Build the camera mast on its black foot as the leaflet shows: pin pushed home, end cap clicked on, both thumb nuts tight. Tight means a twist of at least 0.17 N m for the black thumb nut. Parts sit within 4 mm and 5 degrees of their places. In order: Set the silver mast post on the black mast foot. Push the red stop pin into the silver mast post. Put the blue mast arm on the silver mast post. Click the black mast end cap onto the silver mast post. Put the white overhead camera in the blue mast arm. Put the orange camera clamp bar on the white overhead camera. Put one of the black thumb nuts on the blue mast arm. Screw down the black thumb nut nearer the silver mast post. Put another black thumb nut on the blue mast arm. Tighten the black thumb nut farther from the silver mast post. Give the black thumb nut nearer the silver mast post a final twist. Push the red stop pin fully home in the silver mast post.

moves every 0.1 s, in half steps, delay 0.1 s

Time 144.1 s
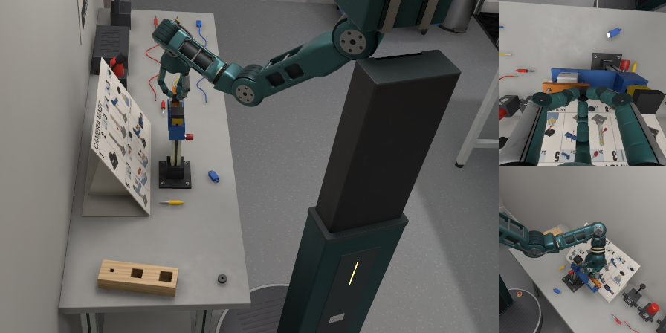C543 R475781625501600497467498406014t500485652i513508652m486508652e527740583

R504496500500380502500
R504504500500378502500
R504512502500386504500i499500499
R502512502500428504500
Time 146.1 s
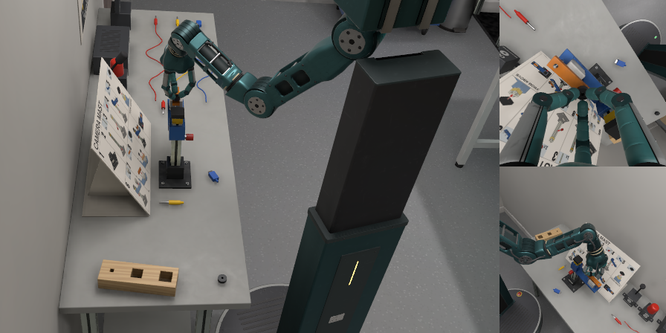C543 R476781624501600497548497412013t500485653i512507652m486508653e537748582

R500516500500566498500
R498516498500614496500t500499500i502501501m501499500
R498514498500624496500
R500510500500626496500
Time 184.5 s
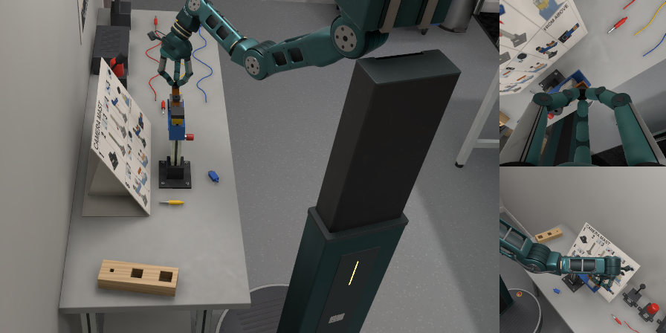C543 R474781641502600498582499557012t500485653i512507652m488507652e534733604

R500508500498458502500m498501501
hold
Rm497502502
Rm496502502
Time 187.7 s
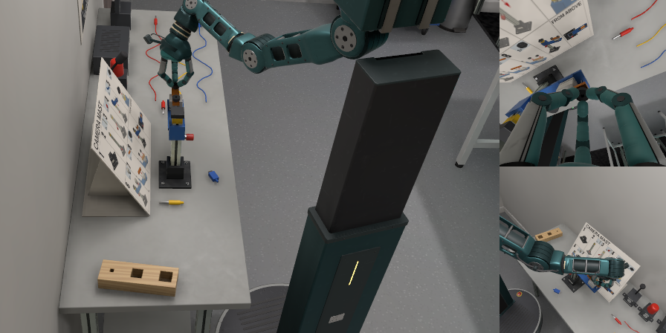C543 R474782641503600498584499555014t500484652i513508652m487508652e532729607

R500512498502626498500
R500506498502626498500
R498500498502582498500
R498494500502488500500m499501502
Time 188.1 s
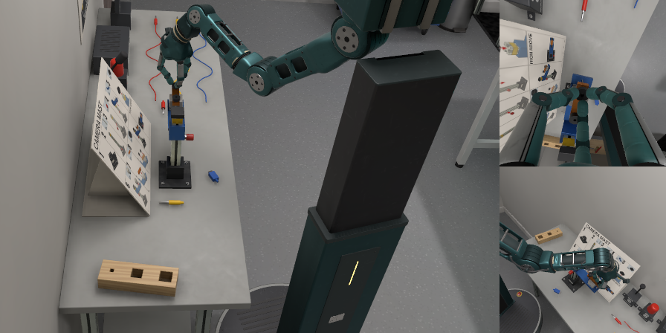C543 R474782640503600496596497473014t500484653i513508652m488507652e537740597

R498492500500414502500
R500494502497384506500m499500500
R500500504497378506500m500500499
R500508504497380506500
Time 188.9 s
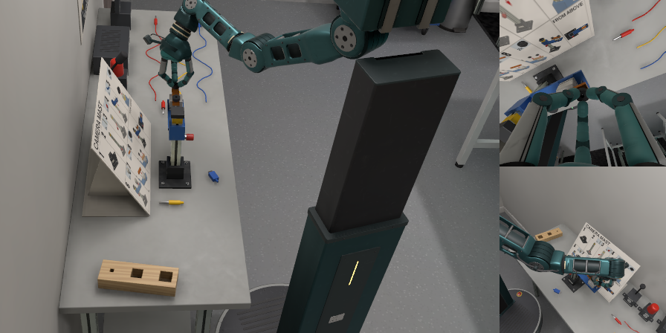C543 R474782641503600498582499557014t500486652i513508652m486508652e532729607

R502510498502626496500
R500506498502626496500t500499501
R498500498502588498500
R496494500502498502500
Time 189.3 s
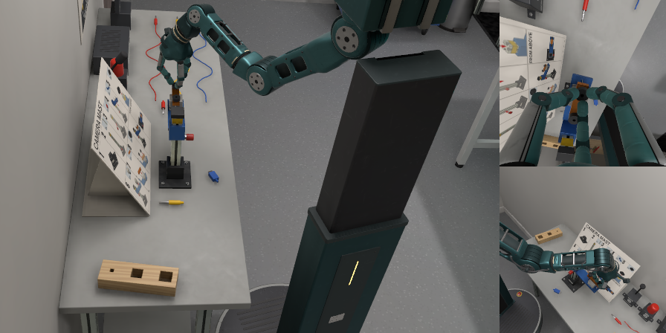C543 R474782640503600496597496475014t500484652i514508653m487508652e537740597

R498492500500420504500
R500494502500384504500
R500498504498380504500
R500506504497380506500t500501500
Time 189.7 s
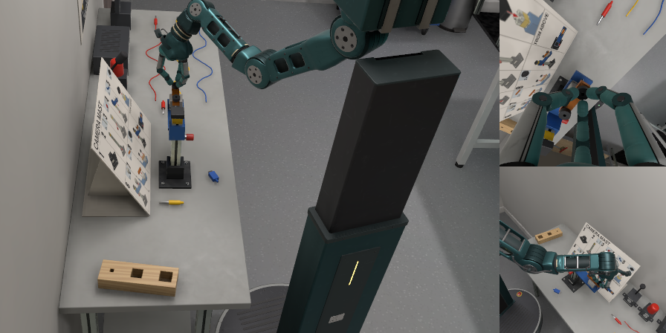C543 R474781640503600498595498530014t500484653i513508653m487508652e536737601

R500512502497412506500
R498514500500498502500
R500514500502580496500
R502514498502618496500t500500499
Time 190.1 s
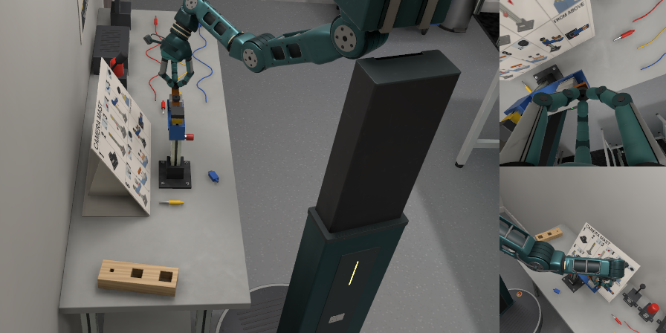C543 R474782641502600498581500558014t500485653i513508652m487508652e532729607

R500512498502624496500
R500508500502626496500
R498502500502596498500m499501501
R498496500502508500500t500501500
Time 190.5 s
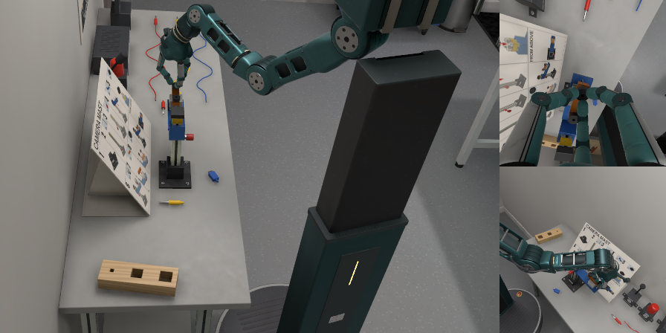C543 R474782640503600496597496477014t500484652i513508652m487507652e537740597

R498492500500426502500
R500494502500386504500
R500498504497380506500
R500506504497380506500
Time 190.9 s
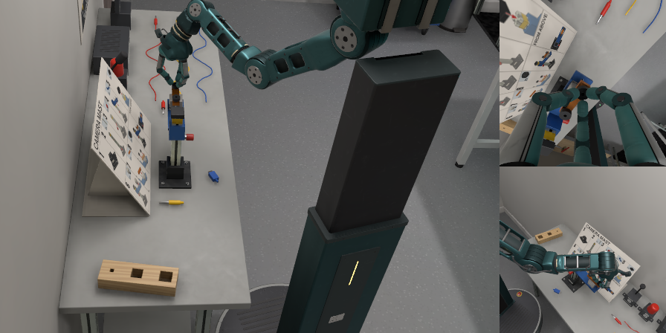C543 R474781640503600497596497528014t500485652i513508652m487508653e536737601

R498510502497394506500
R498508498498436504500
R500506500498476502500
hold
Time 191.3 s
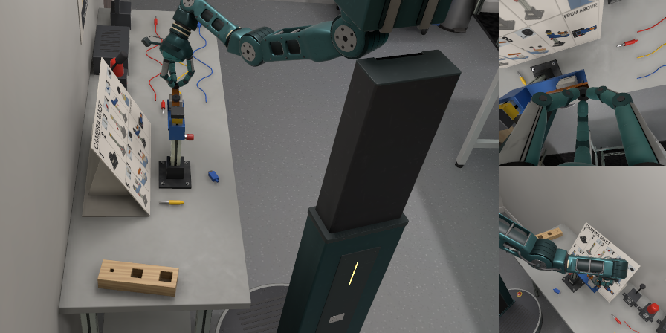C543 R474782640502600497563501578014t500485652i514508653m486508652e531725609

hold
R500512502502552496500
R500516502505600494500m501500500
R500514498504622496500
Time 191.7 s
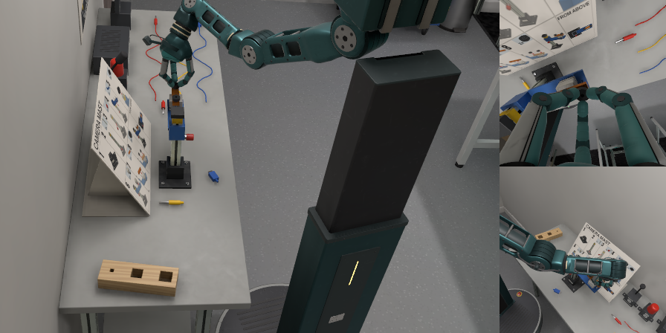C543 R474782641503600497578500562014t500485652i513508652m487508652e531727608

R500512498502626496500
R500508500502626496500
R498504500504610498500
R498496500504528500500
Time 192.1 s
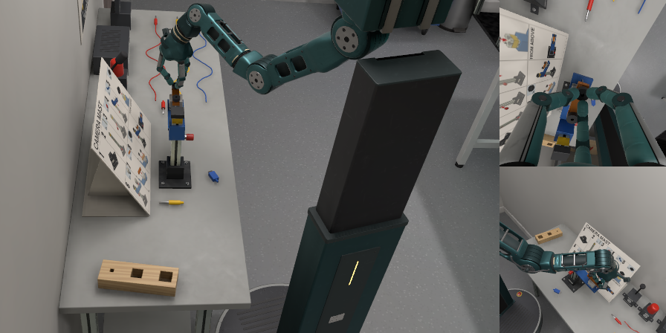C543 R474782640503600496598496481014t500485652i514508652m487507652e537740598

R498492500500438502500t500500501m500500501
R500494502498390504500
R499496506497380506500
R500504504497380506500
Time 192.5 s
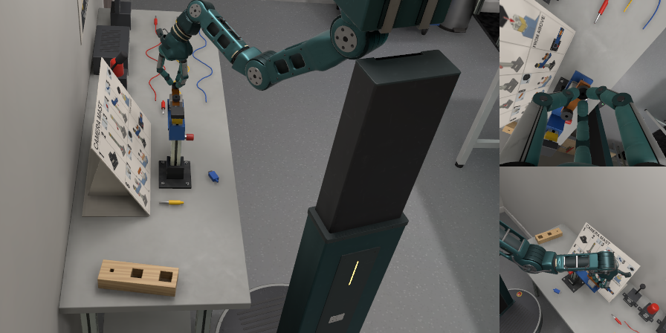C543 R474781640503600497597497523014t500485653i513508653m487508653e536738600

R498510502497392506500t500500499m500500499
R498514498500470502500
R500516500502560498500
R502516500502612496500
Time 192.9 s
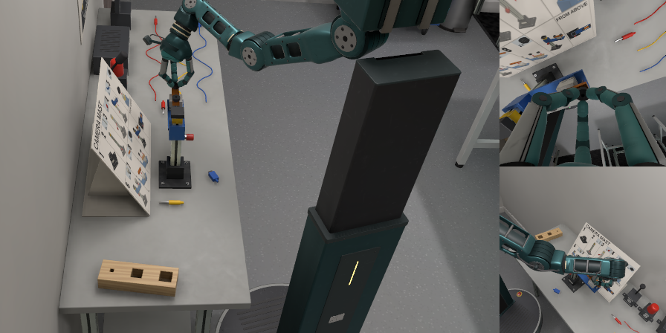C543 R474782640502600498578500563014t500485652i513508652m487508652e532728607

R500514500502624496500
R500510498502626496500
R498504500504614498500m499500501
R498498500502536500500m499501502
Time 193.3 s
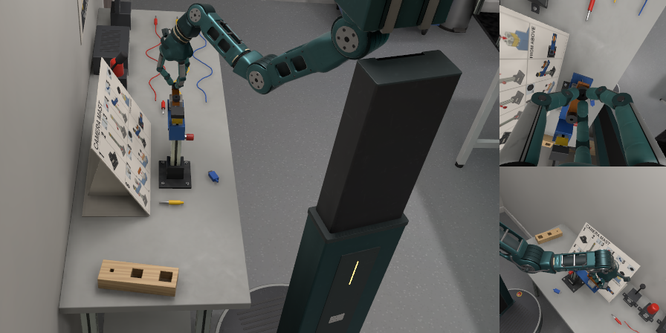C543 R474782640503600496598496482014t500484652i513508652m487507651e537740598

R498492500500446502500
R500492502500394504500t500501500
R500496504497380506500
R500504504497380506500m501500499
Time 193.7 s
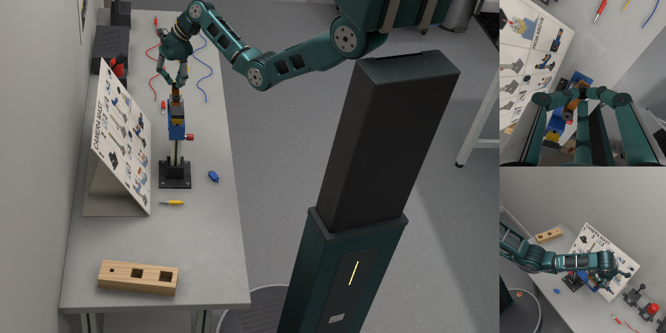C543 R474781640503600497598497521014t500485652i513508652m486508653e537738600

R498510502497388506500
R498512500498460502500
R500514500500552498500t500499500
R502514498502608496500
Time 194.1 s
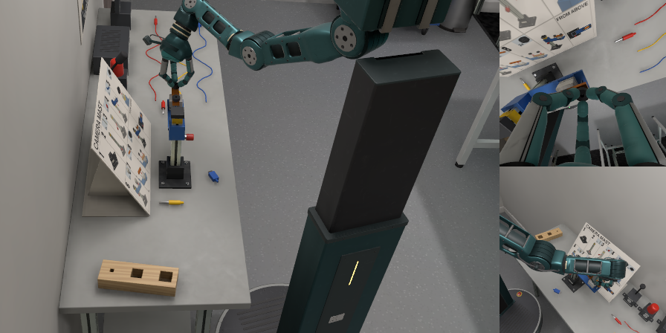C543 R474782641502600497577500564014t500485652i513508652m486508652e532728608

R500512496504624496500t500499501
R500508498502626496500
R498504498502620496500
R498498500502546500500
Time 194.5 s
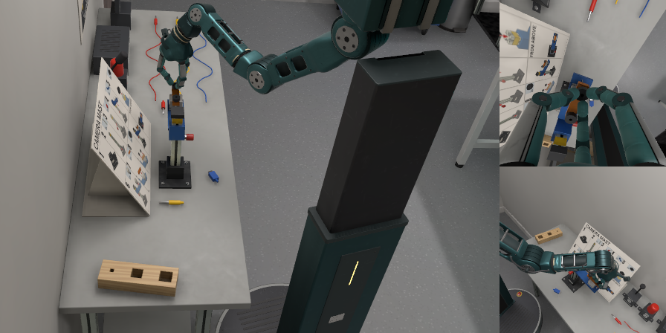C543 R474782640503600496599497484014t500485652i513508652m487508652e537740598

R498492500502452502500
R500492502500396504500
R500496504498380504500
R500504504498380504500
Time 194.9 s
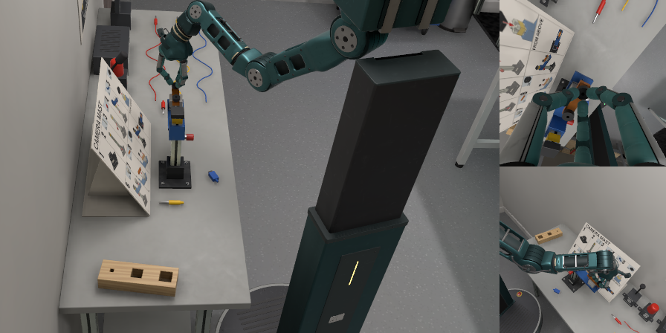C543 R474781640503600497598498519014t500484653i513508653m487508652e537739599

R498510502497386506500
R498512500498452504500
R500514500500544498500
R502516500502604496500t500500499
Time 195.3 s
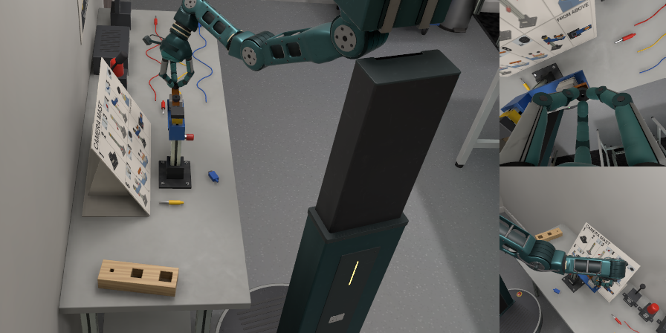C543 R474782641502600497576500565014t500484653i513508652m486508652e532728607

R502514498502624496500
R502510498502626496500
R500506498502622496500m501500501
R498498498502556500500t500501500
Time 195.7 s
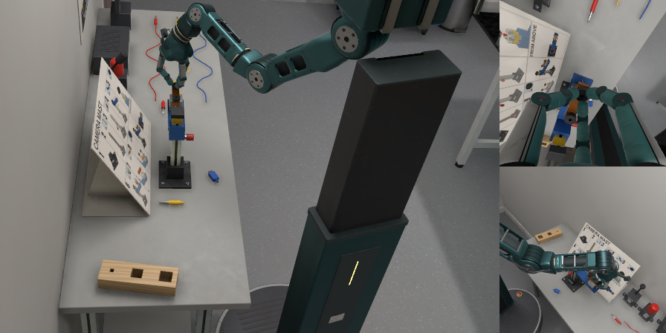C543 R474782641503600497599496486015t500484652i513508652m487508652e537739599

R498492500500462502500
R500492502500398504500
R498496504497380506500
R500504504497380506500
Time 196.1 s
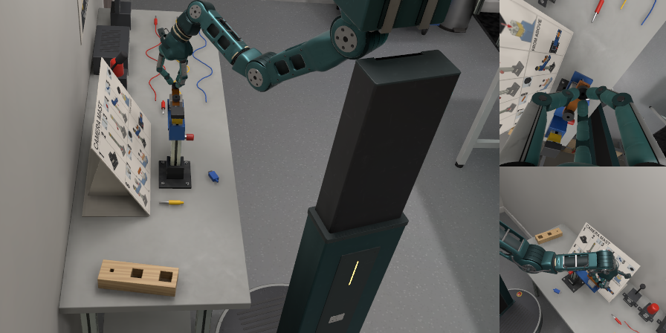C543 R474781640503600497599497517014t500485652i513508652m487507653e537738599

R500510502497382506500
R498512500498444504500
R498514500500536500500
R502516500502600496500
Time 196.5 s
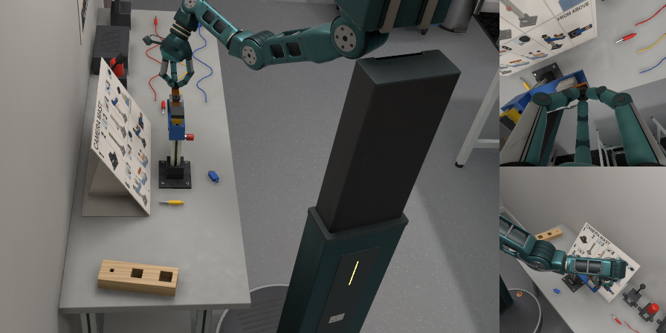C543 R474782641502600497575500567014t500485652i513508652m487508653e532727608

R502514498503622494500t500499501
R500510498502626496500
R498506498504626496500m499500500
R498500498504564498500
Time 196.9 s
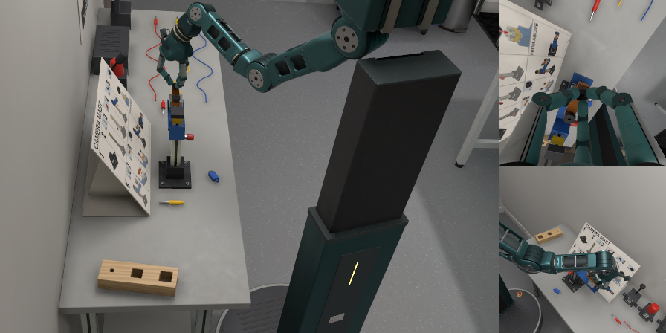C543 R474782641503600496599497488014t500485653i513508652m487507652e537739599

R498494500502470502500
R500494502498404504500
R500496504498382504500
R500500504497380506500
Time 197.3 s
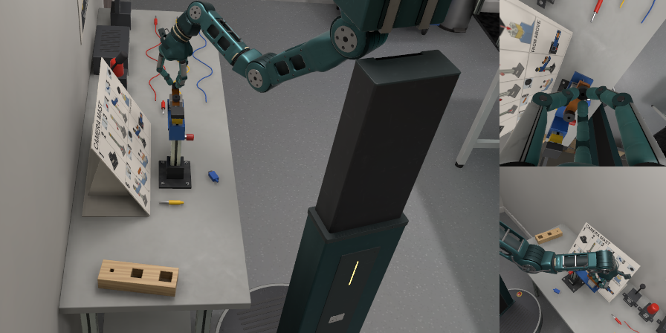C543 R474782640503600497599497514014t500484653i513508652m486508652e537739599

R498508502497382506500
R498510500498408504500
R500506498498452502500t500500499
hold
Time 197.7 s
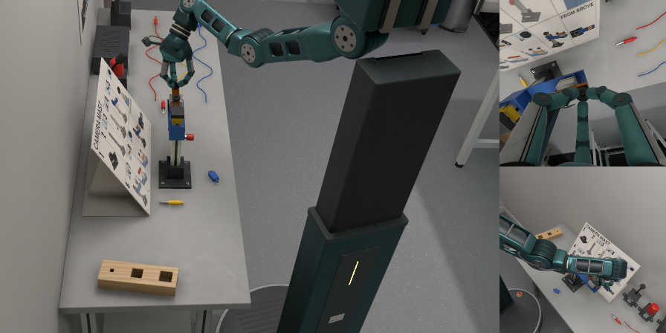C543 R474782640502600497564500577015t500484653i513508652m486508652e531726608

Rt500501499m501500500
hold
R500508502502528498500
R500514502502576496500t500500501
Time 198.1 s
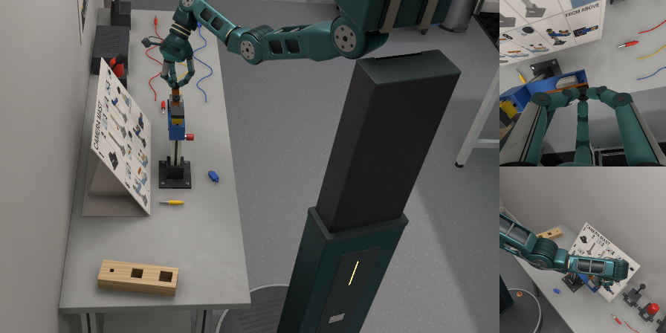C543 R474782640502600497563501578014t500485652i514508653m487508652e530724609

R500516500502612496500
R500514498504624496500m501500501
R500510498504626496500
R500506500504626496500
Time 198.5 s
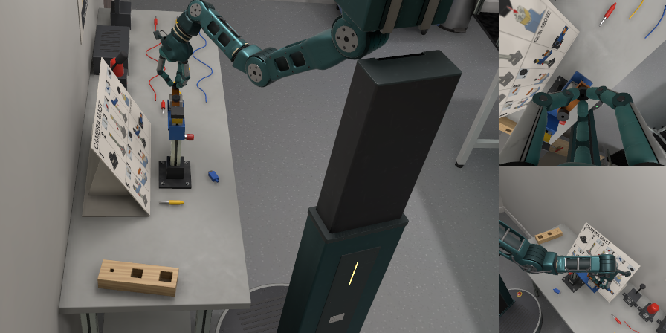C543 R474783640503600497599497513014t500485653i514508652m487507652e536736602

R498500500502572498500
R498494500500478502500
R500494502500408504500i499499500
R500496504499384506500
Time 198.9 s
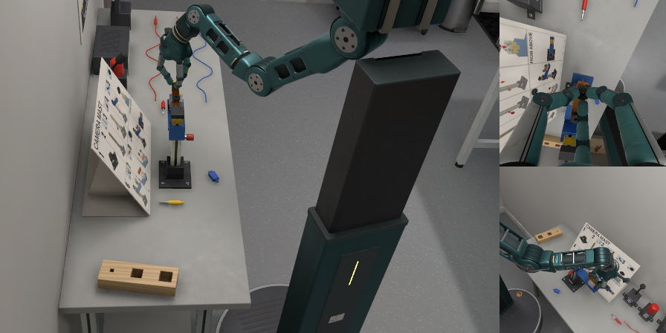C543 R474782640503600496600496491014t500485653i514508653m487507653e537740597

R500500504497380506500
R500508502498380504500
R498512500498426504500
R498514500500518500500i501500500m499500500
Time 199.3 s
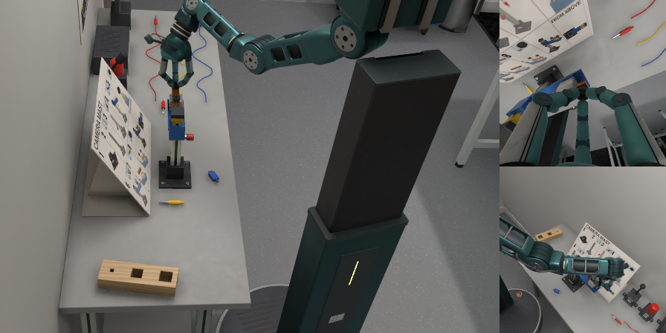C543 R474782640503600498573500568013t500485653i513507653m487507653e533730606

R500518500502590496500
R500516500502620496500
R500512498502626496500t500500499
R500508498504626496500m499501501
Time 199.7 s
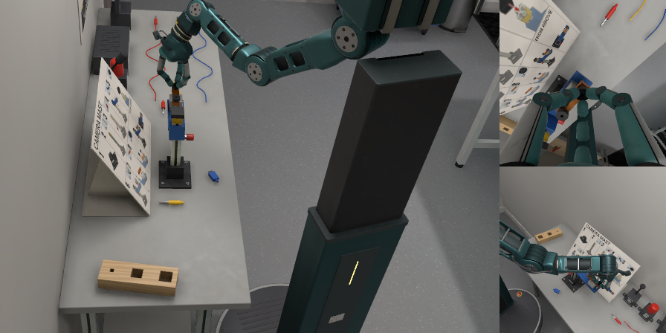C543 R474782640503600497599498515013t500485653i513507652m488507652e536736602

R498502500504580498500
R498496500502488502500m498501501
R500494502498414504500m498501501
R500494504497384506500
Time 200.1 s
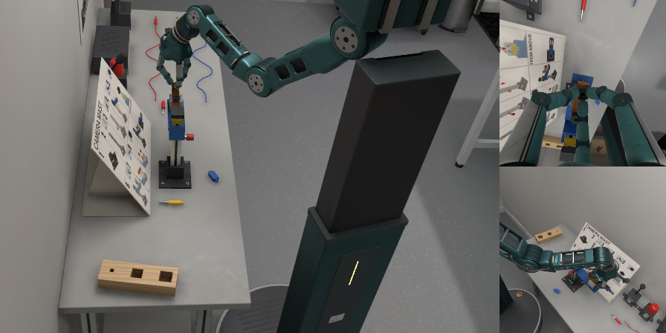C543 R474782640503600497599496489014t500484652i514508653m487508652e537741597

R500500504497380506500m501500500
R498508502497382506500
R498512500498418504500
R498512500500508500500t500500501
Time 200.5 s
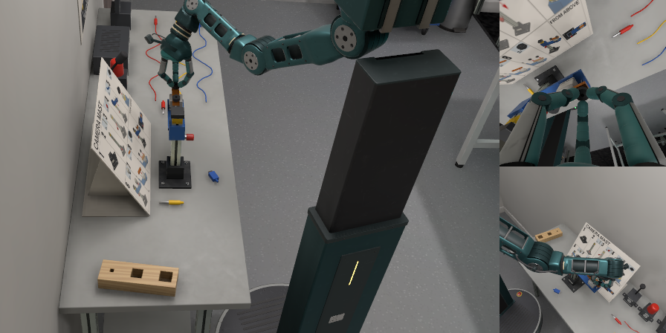C543 R474782640502600497575500567015t500485652i514508653m486508653e533730606

R500514500502586496500
R500514500502620496500
R500512498504624496500
R500508498504626496500
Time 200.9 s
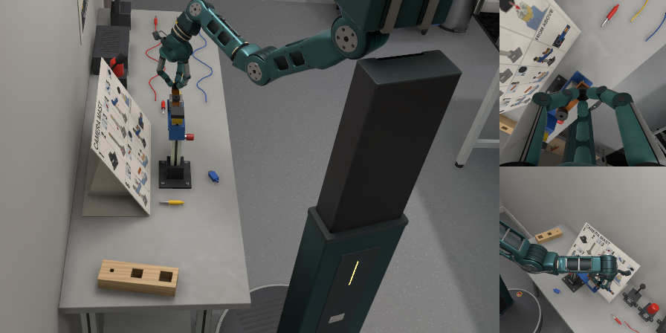C543 R474783640503600497599498517015t500484653i514508653m486508652e536736602

R498502500504590498500i499499500
R498496502502498502500
R500492502500418502500
R500494504498384504500i498499499
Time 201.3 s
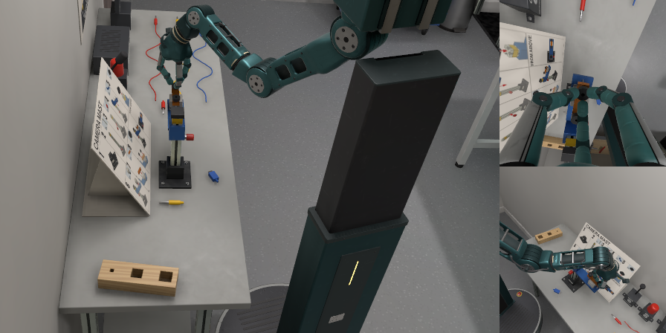C543 R474782640503600497599497487014t500484653i514508653m487508653e537741596

R500500504497380506500t500501499
R498506502497382506500i500500499
R498510500498412504500i501500500
R500514500500498500500t500499500
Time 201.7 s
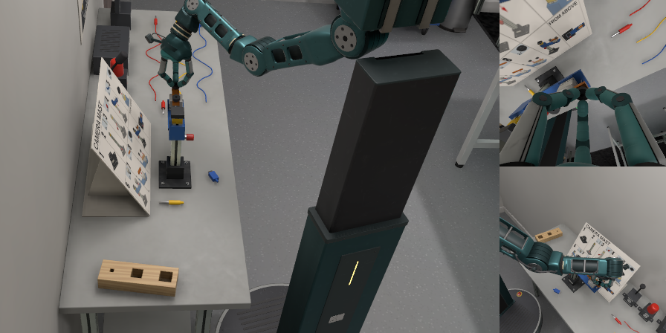C543 R474782640502600498576500565013t500485652i513507652m487508652e533731606

R500516500502578496500
R502516500502618496500
R500512498502626498500m499501501
R498508498502626496500i501500501
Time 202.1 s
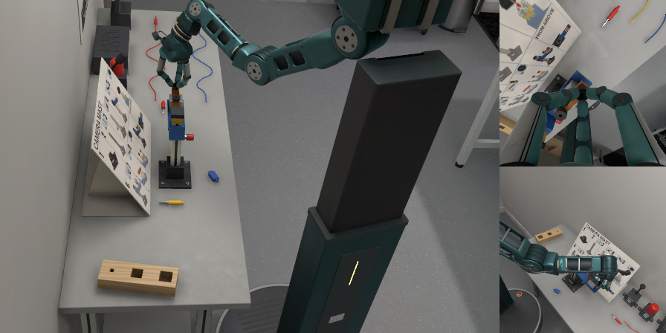C543 R474783641503600497598498519013t500484652i513507652m488507652e536735602

R496502500504596498500
R498496502502508500500
R498492502500426502500t500501501
R500494504498386504500
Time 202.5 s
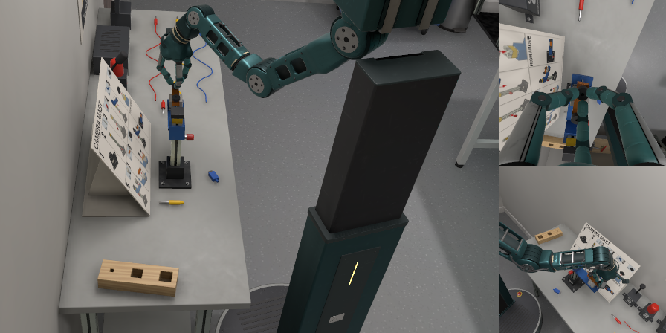C543 R474782640503600496599496485015t500484652i514508653m487508653e537741596

R500498504497380506500
R500506502497380506500
R498512500497404506500
R498514498500488502500t500500499
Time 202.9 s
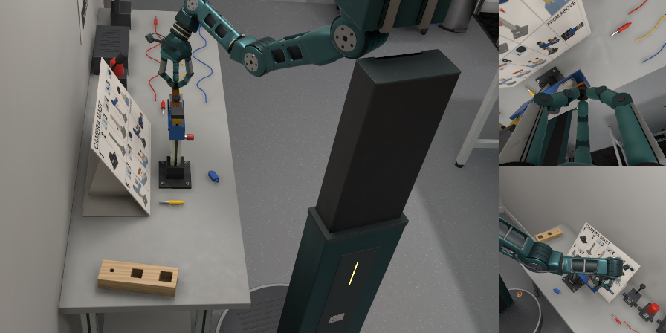C543 R474782641503600498577499564014t500485653i514508653m486508653e533731606

R502516500502574498500m501500500
R502514500502616496500
R502512498502626496500t500499500i499500500
R500508498502626496500
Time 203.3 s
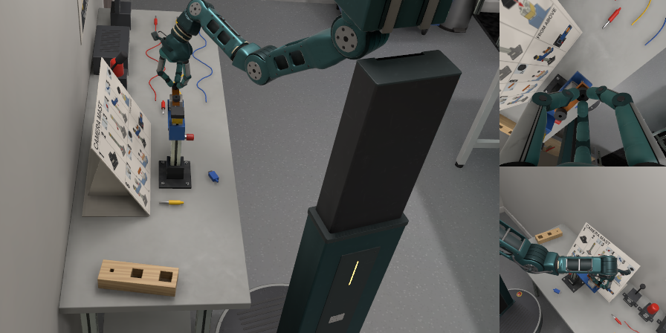C543 R474783641503600497598498521015t500485652i514508653m486508652e536735602

R498502498502604498500
R498496500502518500500i499499499
R498492500500430502500
R500494502498388504500t500501500i498499499
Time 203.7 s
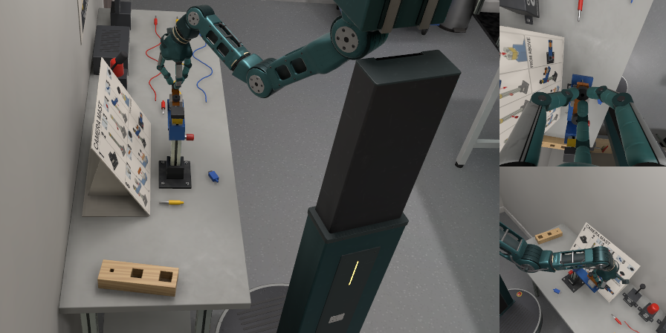C543 R474782640503600497598496483015t500484652i514508653m487508653e537741596

R500498504497380506500
R498506504497380506500i500500501
R498510502497390506500
R498508498498430504500
